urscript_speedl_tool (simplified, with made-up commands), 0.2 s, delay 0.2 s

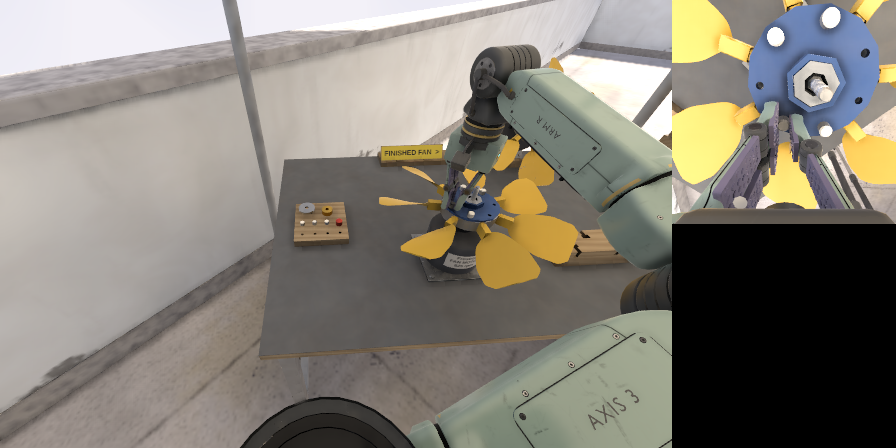R 253 360 456, 0 100 0, 77 0 -64, 10. Base. Camera 559, 0 69 73, 100 0 0

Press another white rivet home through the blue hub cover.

speedl(in_tool([0.001, 0.000, -0.003, 0.00, 0.00, 0.00]), a=5)
rq_move(255)
set_base([0.000, 0.000, 0.00])
